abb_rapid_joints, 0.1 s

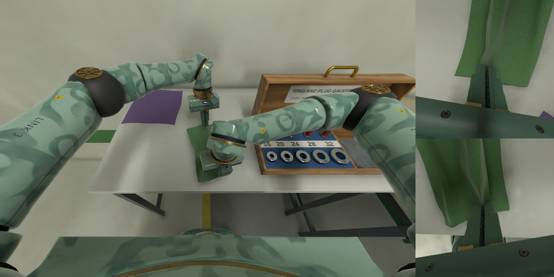R joints 89 20 -99 126 -144 104 60, 339 -34 42, 12 3 -99, 25 -97 0, 3. L joints 94 1 -102 51 -105 101 -150, 539 11 44, -22 -5 -97, -23 97 0, 2. Torso joints 313. Base. Head 0 54. Camera 149 0 479, 58 0 -81, 0 -100 0
T_ROB_R: MoveAbsJ [88.5,20.5,-98.7,125.9,-144.1,103.6,60.3], vmax, fine, tool0;
T_ROB_R: g_MoveTo 2.6;
T_ROB_L: MoveAbsJ [94.2,1.1,-102.4,51.2,-104.8,101.3,-149.8], vmax, fine, tool0;
T_ROB_L: g_MoveTo 2.4;
Set_torso [313.3];
Set_base [0.0,0.0,0.0];
Set_head [0.1,54.4];

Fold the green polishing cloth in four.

T_ROB_R: MoveAbsJ [87.5,21.4,-99.7,125.9,-145.3,102.6,60.3], vmax, fine, tool0;
T_ROB_R: g_MoveTo 3.3;
T_ROB_L: MoveAbsJ [93.1,0.1,-102.6,50.0,-105.1,100.1,-149.4], vmax, fine, tool0;
T_ROB_L: g_MoveTo 3.2;
Set_base [0.0,0.1,0.0];
